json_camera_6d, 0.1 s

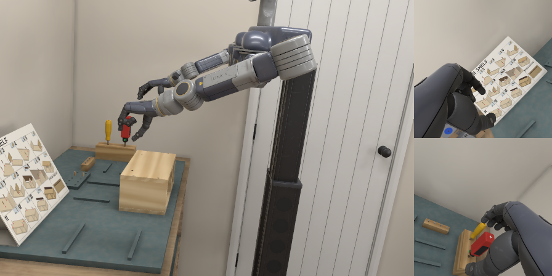R -270 -169 1842, -43 88 20, -89 -45 8, 76, tips 15 1 125, 21 92 125, 4 92 125, -12 93 122, -28 94 107. L -237 -18 1196, -49 80 34, 80 57 -18, 22, tips 15 -21 124, 15 -73 125, 7 -43 74, -10 -40 66, -21 -39 59. Base. Camera 678, 10 -96 -25
{"right": {"position": [-0.270, -0.169, 1.842], "rotation": [-0.163, 0.140, -0.977, -0.887, -0.454, 0.083], "gripper": 0.076, "thumb": [0.015, 0.001, 0.125], "index": [0.021, 0.092, 0.125], "middle": [0.004, 0.092, 0.125], "ring": [-0.012, 0.093, 0.122], "little": [-0.028, 0.094, 0.107]}, "left": {"position": [-0.237, -0.018, 1.196], "rotation": [0.339, -0.184, 0.923, 0.802, 0.568, -0.182], "gripper": 0.022, "thumb": [0.015, -0.021, 0.124], "index": [0.015, -0.073, 0.125], "middle": [0.007, -0.043, 0.074], "ring": [-0.010, -0.040, 0.066], "little": [-0.021, -0.039, 0.059]}, "base": [0.000, 0.000, 0.000]}

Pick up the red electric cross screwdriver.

{"right": {"position": [-0.284, -0.166, 1.856], "rotation": [-0.307, 0.102, -0.946, -0.861, -0.454, 0.230], "gripper": 0.076, "thumb": [0.015, 0.001, 0.124], "index": [0.021, 0.092, 0.125], "middle": [0.004, 0.092, 0.125], "ring": [-0.012, 0.093, 0.122], "little": [-0.028, 0.094, 0.108]}, "left": {"position": [-0.237, -0.018, 1.196], "rotation": [0.339, -0.183, 0.923, 0.802, 0.569, -0.182], "gripper": 0.022, "thumb": [0.015, -0.020, 0.124], "index": [0.015, -0.073, 0.125], "middle": [0.007, -0.043, 0.074], "ring": [-0.010, -0.040, 0.066], "little": [-0.021, -0.039, 0.060]}, "base": [0.000, 0.000, 0.000]}
